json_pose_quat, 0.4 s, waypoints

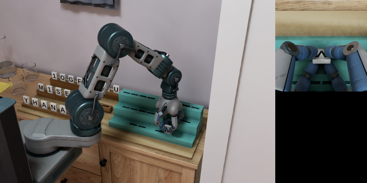R 413 -371 80, 6 0 -100, 70 71 5, 25, tips 0 -22 157, 21 0 157, 0 22 157, -22 0 157. Base. Camera -654 -722 917, 78 36 -51, 42 -91 -1
{"arm": {"position": [0.413, -0.371, 0.080], "rotation": [0.030, 0.378, 0.925, 0.014], "gripper": 0.025, "thumb": [0.000, -0.022, 0.157], "index": [0.021, 0.000, 0.157], "middle": [0.000, 0.022, 0.157], "ring": [-0.022, 0.000, 0.157]}, "base": [0.000, 0.000, 0.000]}

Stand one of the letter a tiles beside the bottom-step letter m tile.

{"arm": {"position": [0.416, -0.364, 0.113], "gripper": 0.033, "thumb": [0.000, -0.026, 0.158], "index": [0.026, 0.000, 0.157], "middle": [0.000, 0.026, 0.157], "ring": [-0.026, 0.000, 0.157]}}
